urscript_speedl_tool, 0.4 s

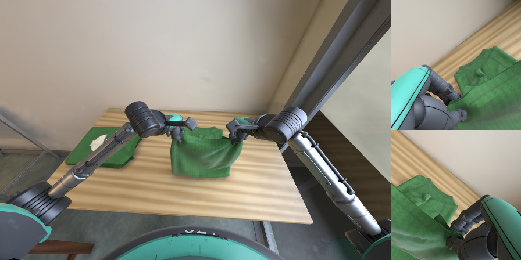R 142 379 305, -11 99 3, -9 -4 100, 0, tips 17 42 123, 21 57 126, 5 56 126, -13 48 122, -28 50 109. L -60 378 318, 11 99 3, -17 5 -98, 0, tips 16 -37 124, 22 -53 126, 5 -53 127, -13 -47 122, -28 -49 109. Base. Head 3 46. Camera 1455, 0 73 69, 100 0 0

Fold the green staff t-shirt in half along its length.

speedl(in_tool([-0.008, 0.048, 0.005, -0.02, 0.00, 0.00]), a=5) # right
rq_move(255) # right
set_thumb([0.000, 0.000, 0.000]) # right
set_index([0.000, 0.000, 0.000]) # right
set_middle([0.000, 0.000, 0.000]) # right
set_ring([0.000, 0.000, 0.000]) # right
set_little([0.000, 0.000, 0.000]) # right
speedl(in_tool([-0.007, -0.048, 0.006, 0.02, 0.00, 0.00]), a=5) # left
rq_move(255) # left
set_thumb([0.000, 0.000, 0.000]) # left
set_index([0.000, 0.000, 0.000]) # left
set_middle([0.000, 0.000, 0.000]) # left
set_ring([0.000, 0.000, 0.000]) # left
set_little([0.000, 0.000, 0.000]) # left
set_base([0.000, 0.000, 0.000])
set_head([0.00, 0.00])
